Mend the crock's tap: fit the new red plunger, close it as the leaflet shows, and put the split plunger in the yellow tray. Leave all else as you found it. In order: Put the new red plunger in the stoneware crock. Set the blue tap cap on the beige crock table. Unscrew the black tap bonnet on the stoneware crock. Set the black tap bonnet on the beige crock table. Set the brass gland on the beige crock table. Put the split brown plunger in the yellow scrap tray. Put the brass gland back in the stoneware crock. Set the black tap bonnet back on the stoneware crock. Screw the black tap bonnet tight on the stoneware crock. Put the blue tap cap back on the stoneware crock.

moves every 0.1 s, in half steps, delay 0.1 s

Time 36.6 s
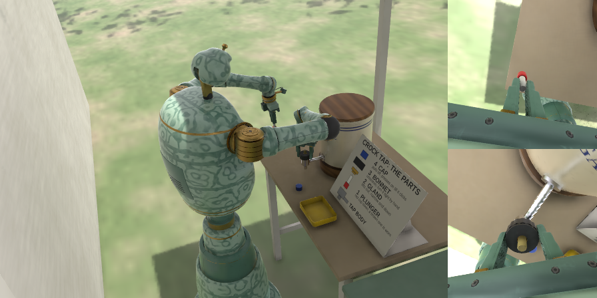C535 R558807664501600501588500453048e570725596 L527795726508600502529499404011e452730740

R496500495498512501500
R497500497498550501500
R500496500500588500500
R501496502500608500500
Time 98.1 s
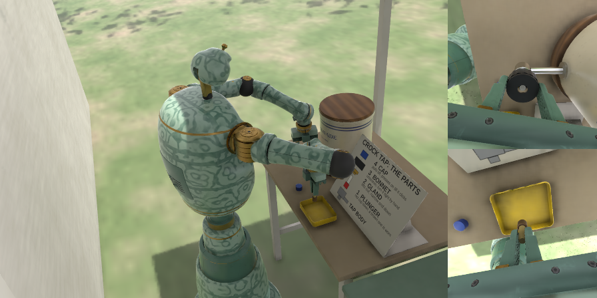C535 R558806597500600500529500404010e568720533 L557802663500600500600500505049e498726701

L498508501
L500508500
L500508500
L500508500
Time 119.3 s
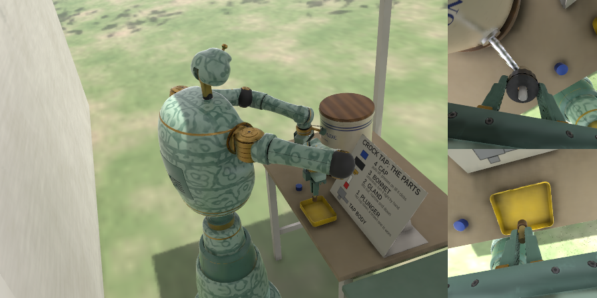C535 R558806597500600500529500404010e568720533 L557807663500600499429499430049e495740700

L499498498502616499500
L499500498501616498500
L498500499501608498500
L498498499501570498500
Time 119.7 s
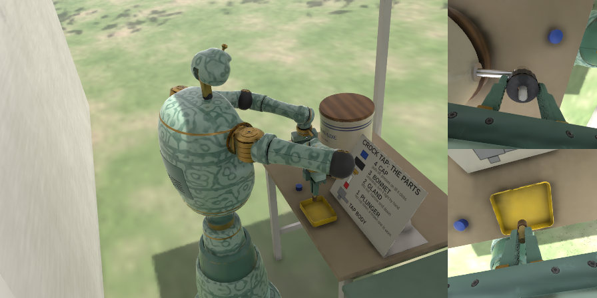C535 R558806597500600500529500404010e568720533 L557807663499600499400499503049e494742699

hold
hold
hold
L498498499501498498512
L498498499501488498500
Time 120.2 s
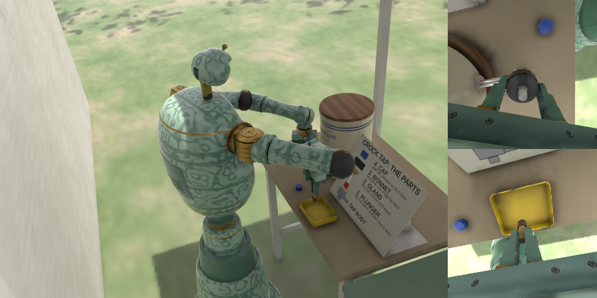C535 R558806597500600500529500404010e568720533 L557807663499600500401499516049e494743699

L499498498499450498500e501494502
L500498500499410498500
L501498502499388498500
L498498501500384500500
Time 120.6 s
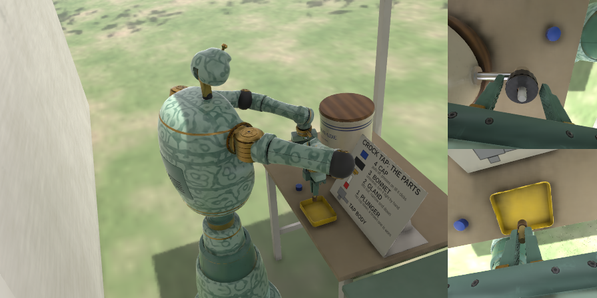C535 R558806597500600500529500404010e568720533 L557807663500600500404500473061e495741700

L498498501498384501500
L499496498498384501500
L500496500500384500500
L500496500500384500500
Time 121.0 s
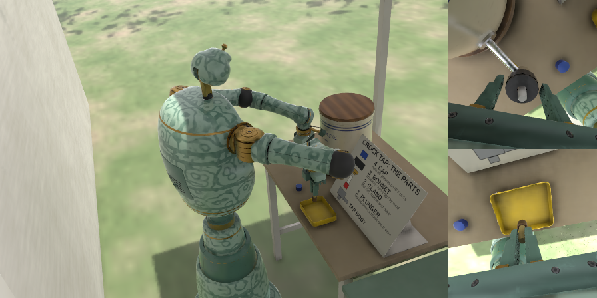C535 R558806597500600500529500404010e568720533 L557807663500600500455500410061e495739700

L498498501498384501500
L498498501498384501500e504484501
L500498500500384500500
L500496500500384500500
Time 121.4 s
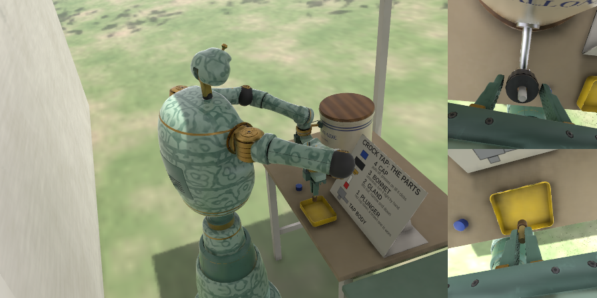C535 R558806597500600500529500404010e568719533 L557807664500600500536500407061e496735700

L499496498499384498500
L498498501499384498500
L498496501498384501500
L498496501498392501500
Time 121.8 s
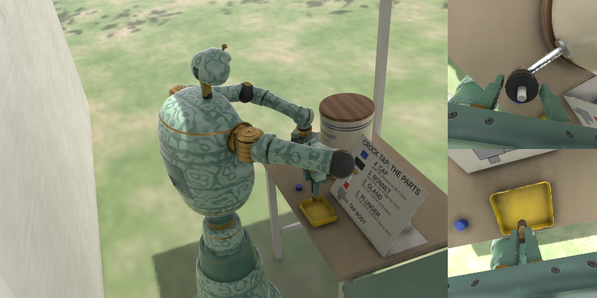C535 R558806597500600500529500404010e568719533 L557807664500600500593500464061e497732701

L499498498500432500500
L499498498500474500500
hold
hold
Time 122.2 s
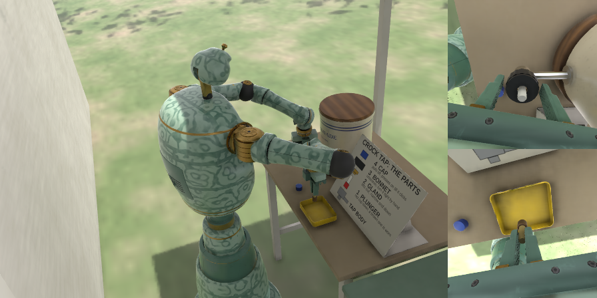C535 R558806597500600500529500404010e568719533 L557807663500600500600500505061e497731700

L498496501499502498476
L498498501499510498500
L498498501500548500500
L498498501500586500500
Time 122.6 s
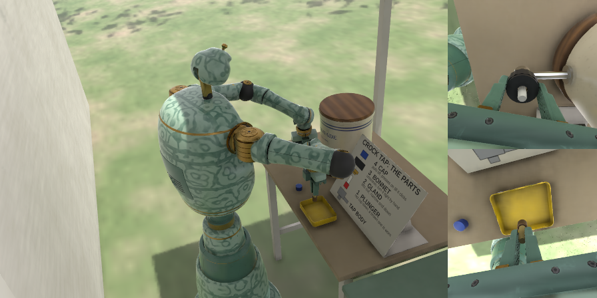C535 R558806597500600500529500404010e568719533 L557807663500600500600500498048e497732701

L498498501500606500500
L498498501502612499500
L498498501502612499500
L498498501502612499500
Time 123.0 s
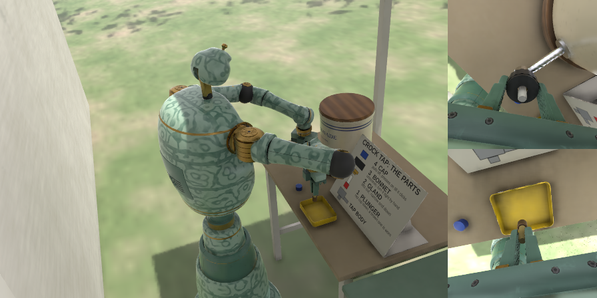C535 R558806597500600500529500404010e568719533 L557807663500600499572500430048e496735701

L498498501502612499500
L500498500502610499500
L500498500501610498500
L500498500501612498500
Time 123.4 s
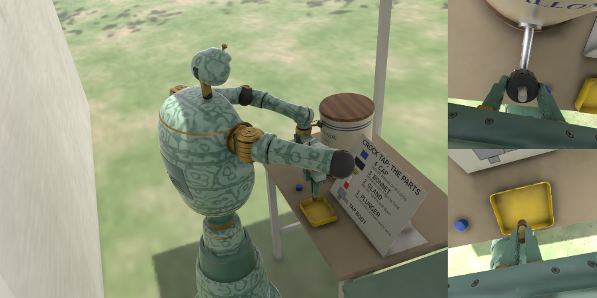C535 R558806597500600500529500404010e568719533 L557807663500600499500499400048e495738700

L500498500501612498500
L500498500501608498500
L500498500501592498500
L500498500501574498500e500504500
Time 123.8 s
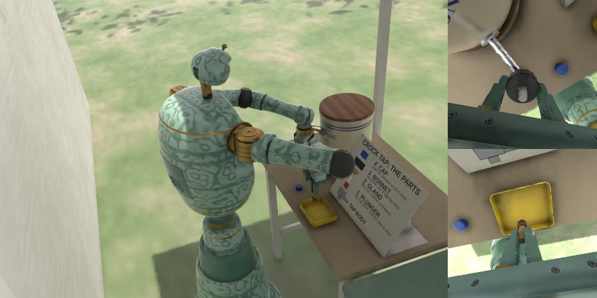C535 R558806597500600500529500404010e568719533 L557807664499600499430499428048e495741700

L500498500501556498500
L498498501501544498500
L498498501501530498500
hold
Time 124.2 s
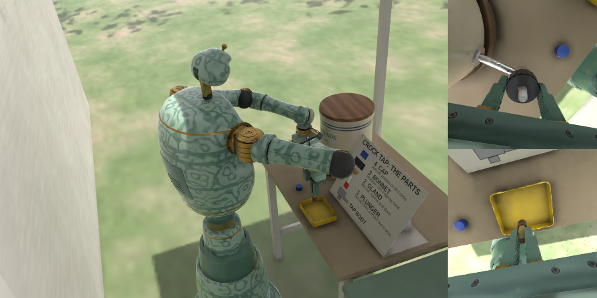C535 R558806597500600500529500404010e568720533 L557807664500600500411500455049e495741700

hold
L499498498500504500513
hold
hold
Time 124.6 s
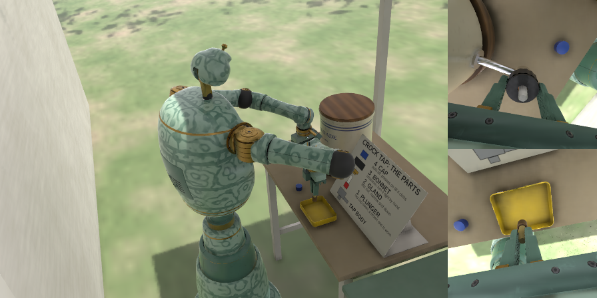C535 R558806597500600500529500404010e568720533 L557807664500600500409500458062e495741700

hold
L498492501500500500500
L498464501500490500500
L498434499500476500500
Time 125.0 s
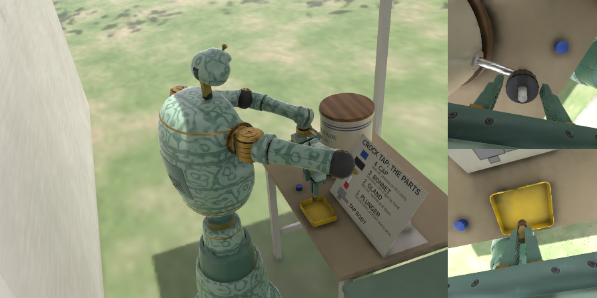C535 R558806597500600500529500404010e568720533 L556806663500600500409500458062e495739701

L495414491500464500500
L488416480500454500500
L481444462500436500500
L472478443498418501500
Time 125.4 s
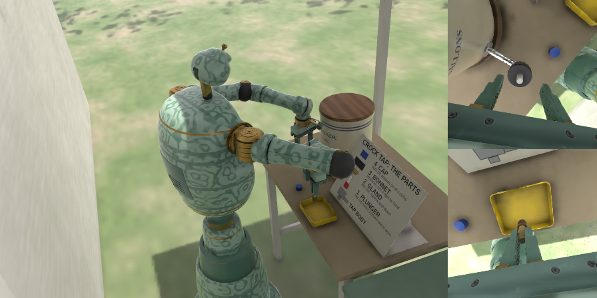C535 R558806597500600500529500404010e568720533 L555791661501600500425501434062e496729703

L467502432498410501500
L468512430498410501500
L470524436499412502500
L475538447498418501500
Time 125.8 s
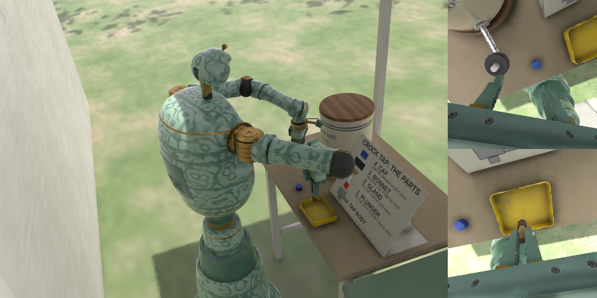C535 R558806597500600500529500404010e568720533 L549792647501600500478500402062e499725699

L481566460498438501500
L486588471498458501500
L492596486500472500500
L497592497500478500500
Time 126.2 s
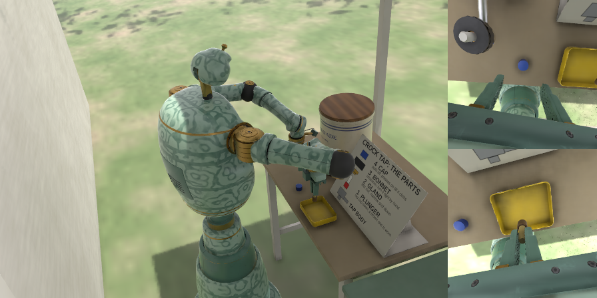C535 R558806597500600500529500404010e568720533 L545807640500600500519500402062e500734693

L498576501500486500500
L498558501499494498500
L500530500499498498500
hold
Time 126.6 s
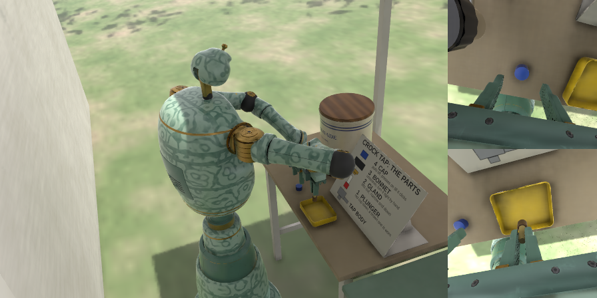C535 R558806597500600500529500404010e568720533 L545822639500600500528500404062e499742690

L501498502
hold
L498502501
L498524501
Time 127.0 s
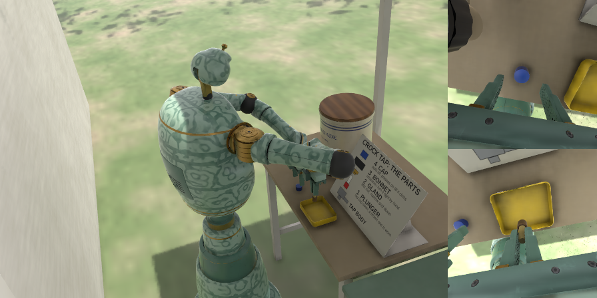C535 R558806597500600500529500404010e568720533 L545822639500600500528500404062e499742690

L498546501
L498550501
L499540502
L499522502
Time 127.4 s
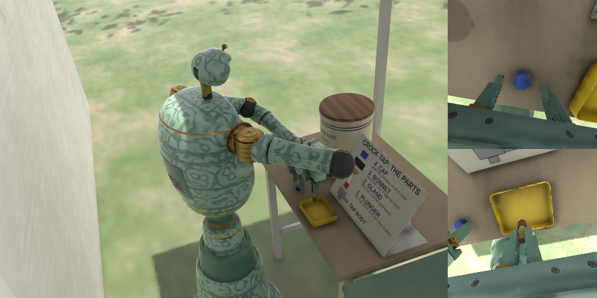C535 R558806597500600500529500404010e568720533 L545830639500600500528500404062e497747687

hold
hold
L498498501
L498498501500500500460
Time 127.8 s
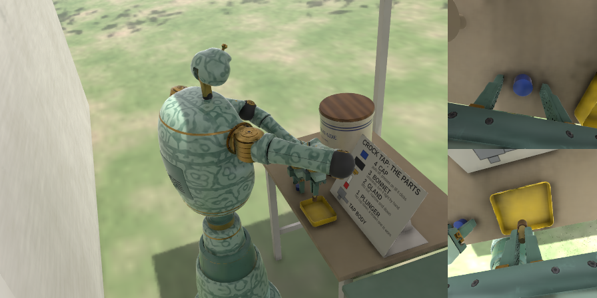C535 R558806597500600500529500404010e568720533 L545833640500600500528500404062e497749686

L498498501500500500460
L500498500500500500473
hold
L499492498
L498470499
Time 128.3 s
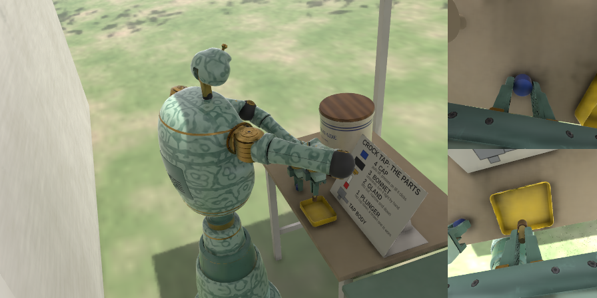C535 R558806597500600500529500404010e568720533 L545833640500600500528500404029e497749686

L498444501
L499416502
L500398500
L500386500
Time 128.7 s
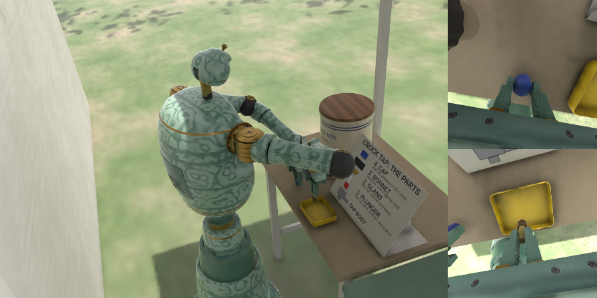C535 R558806597500600500529500404010e568720533 L545821640501600500528500404029e499740692

L501382502
L506386515
L516398535
L530426564
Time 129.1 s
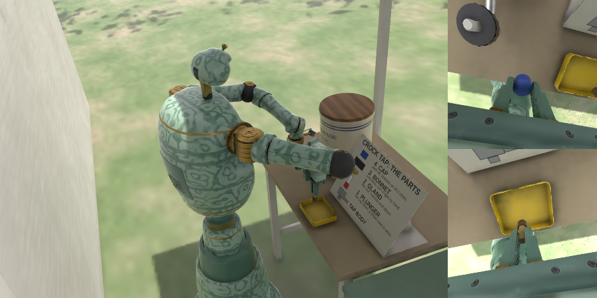C535 R558806597500600500529500404010e568720533 L546798642501600500528500404029e500725697

L540456586
L543482590
L538496577
L525512551
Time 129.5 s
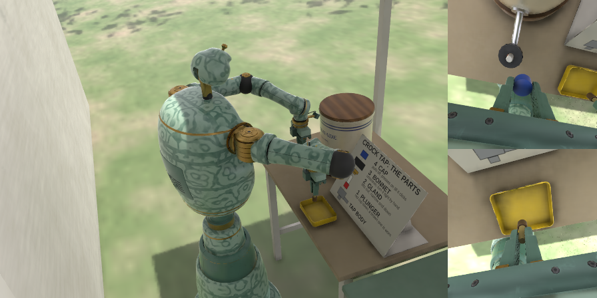C535 R558806598500600500529500404010e568720533 L554790658500600499528499404029e498723703

L511522526
L503516510
hold
hold
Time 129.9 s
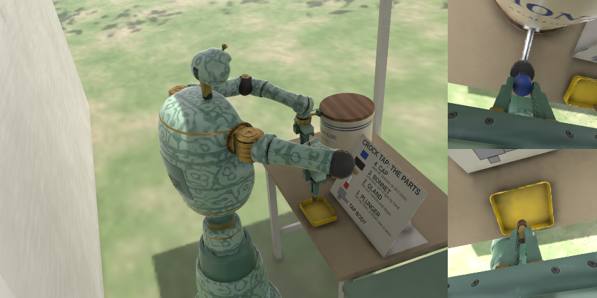C535 R558806597500600500529500404010e568720533 L557794664500600500528500404029e497726703

L499498498
hold
hold
L498500501
L496504499
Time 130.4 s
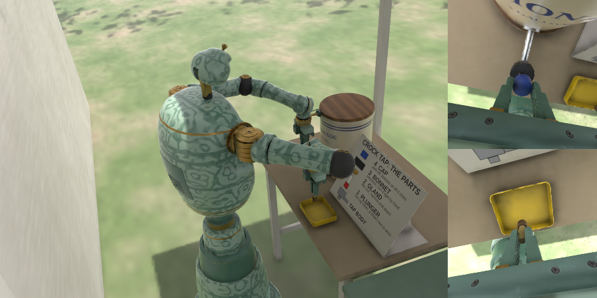C535 R558806597500600500529500404010e568720533 L557794663500600500528500404029e497726703

L498508499
L498508501
L500508500
L498508501
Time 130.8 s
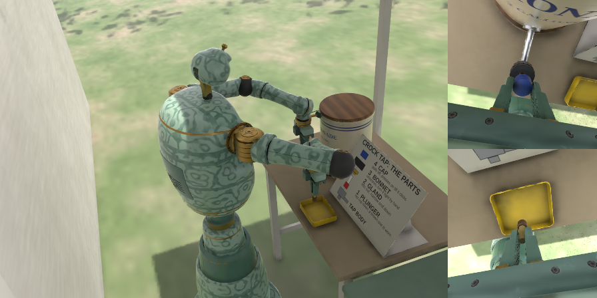C535 R558806597500600500529500404010e568720533 L556796663500600500528500404029e497727703

L498508501
L498508501
L500508500
L500508500
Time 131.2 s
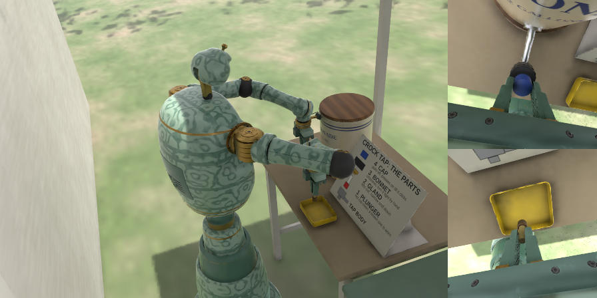C535 R558806597500600500529500404010e568720533 L556798664500600500528500404029e497728703

L500508500
L499508498
L499506498
L498508499
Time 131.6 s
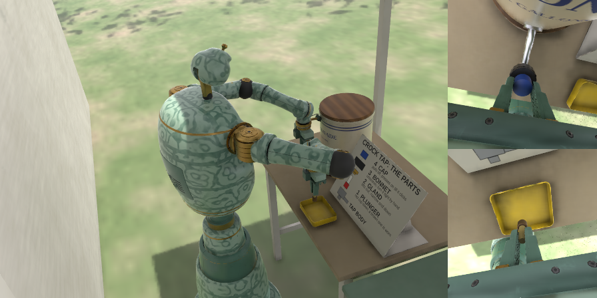C535 R558805597500600500529500404010e568720533 L556800664500600500528500404029e497729703

L498510499
L500498500500500500500
hold
hold
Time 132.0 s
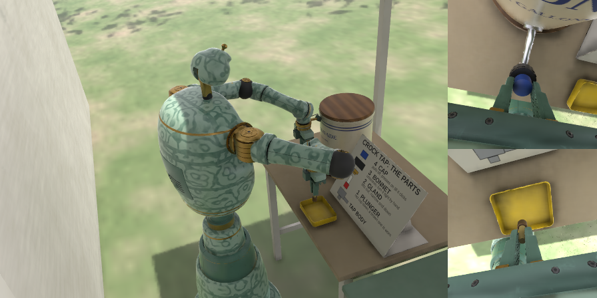C535 R558806597500600500529500404010e568720533 L556800663500600500528500404029e497729703

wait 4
L498496501
L498494501
L498492501
hold
L498496501
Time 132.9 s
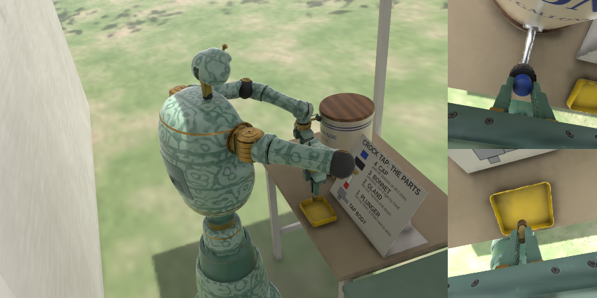C535 R558806597500600500529500404010e568720533 L556800663500600500528500404029e497729703

hold
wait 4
L498496501500500500540
L498496501500500500540
L498498499500500500526
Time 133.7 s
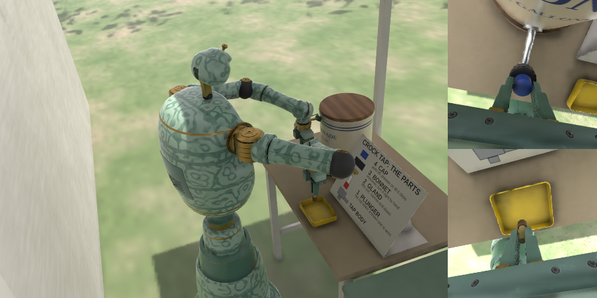C535 R558806597500600500529500404010e568720533 L556800664500600500528500404059e497729703

L499498498
R500512500 L499480498
R500540500 L500446500
R498560499 L483426505501500496500
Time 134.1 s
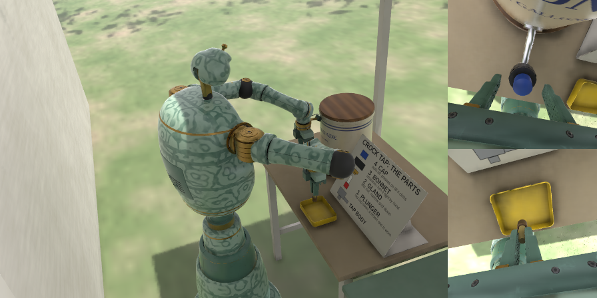C535 R558808598500600500529500404010e568721534 L556797663500600500528500404070e497726703

R498564499 L452428513504500491500
R498554501 L425444521505500486500
R496540501 L411464522503500482500
R498522501 L415480521504500484500
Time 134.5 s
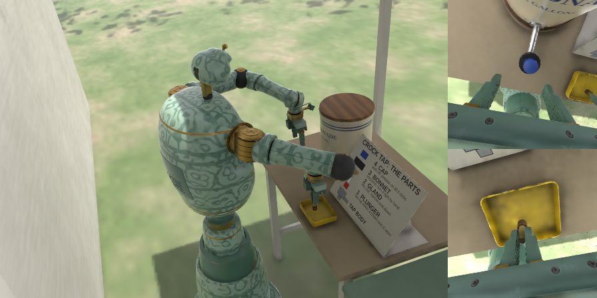C535 R558820597500600499529500404010e569726537 L548785666507600502528500404070e491719713

R499508498 L430488517505500488500
R500500500 L455490510502500493500
L476496504
L492498502500500500500
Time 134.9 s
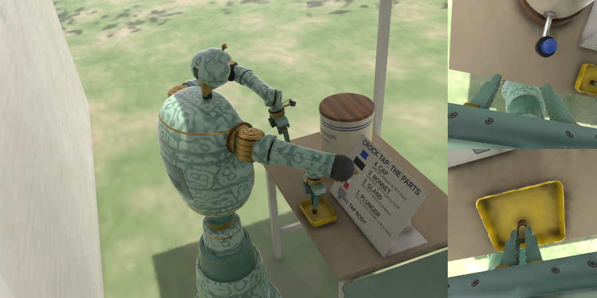C535 R558823597500600500529500404010e569728538 L534782670517598505528500404070e481715725

hold
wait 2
R500500500
R500504500
R500498500
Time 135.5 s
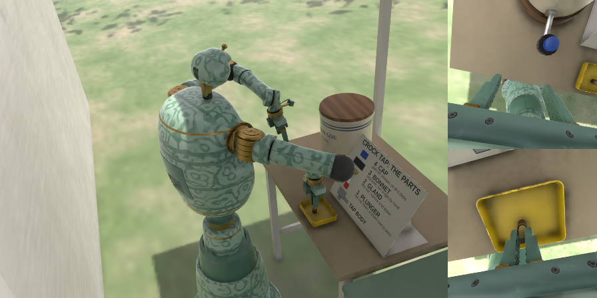C535 R558823597500600500529500404010e569728538 L533782670517598505528500404070e481715725

hold
hold
hold
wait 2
R498498499500500500534
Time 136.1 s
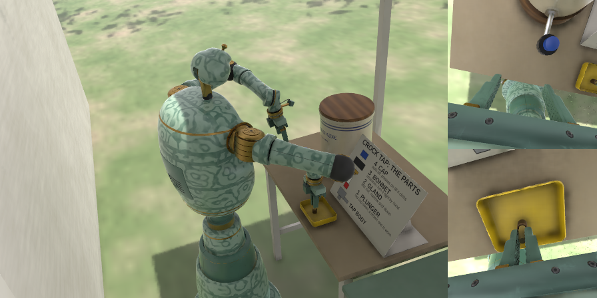C535 R558823597500600500529500404010e569728538 L533782670517598505528500404070e481715725

hold
hold
hold
R500496500
R500476500
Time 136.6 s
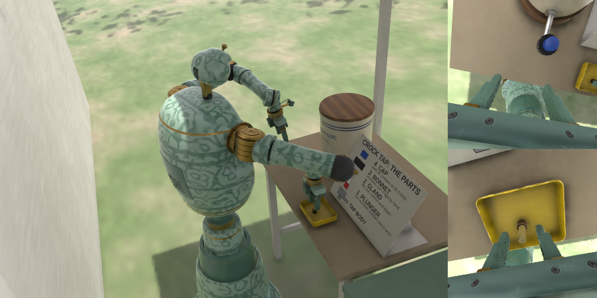C535 R558823597500600500529500404044e569728538 L533782670517598505528500404070e481715725

R500448500
R500424500
R500414500
R500414500
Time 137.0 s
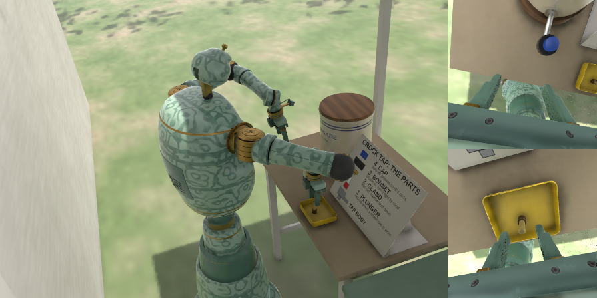C535 R558812597500600500529500404044e568722533 L533782670517598505528500404070e481715725

R499420498
R499432498
R500446500
R500468500498500501500
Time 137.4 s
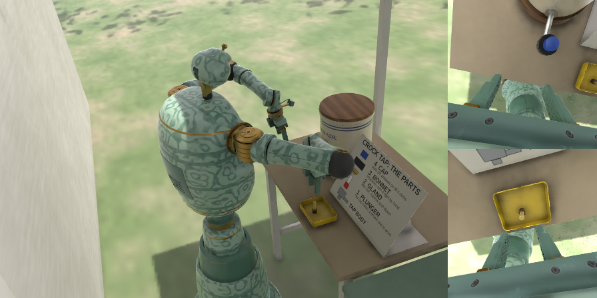C535 R558797597500600500529500404044e566716529 L533782670517598505528500404070e481715725

hold
R500496500
hold
hold
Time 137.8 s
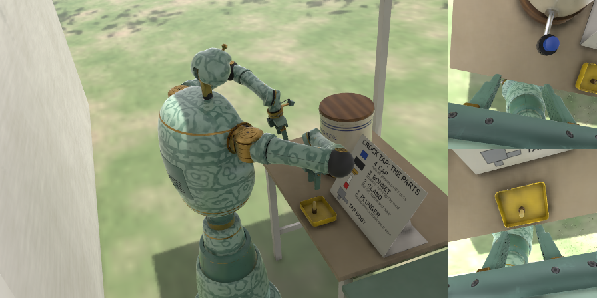C535 R558794597500600500529500404044e566716530 L533782670517598505528500404070e481715725

hold
hold
hold
hold
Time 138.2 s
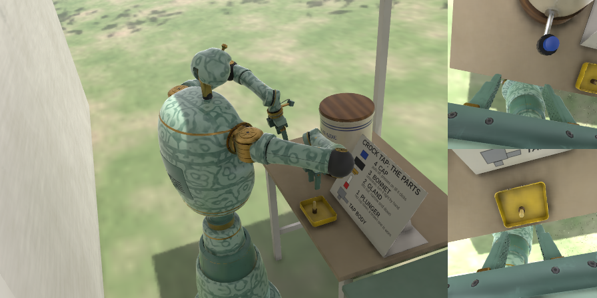C535 R558794597500600500529500404044e566716530 L533782670517598505528500404070e481715725

hold
hold
hold
hold
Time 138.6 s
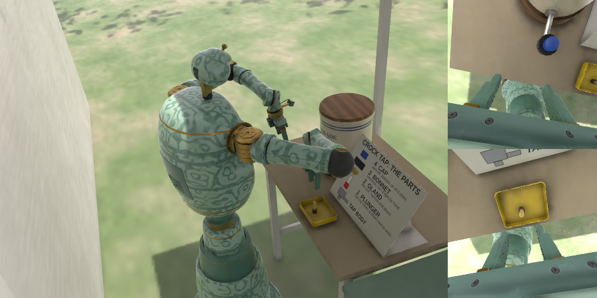C535 R558794597500600500529500404044e566716530 L533782670517598505528500404070e481715725

done
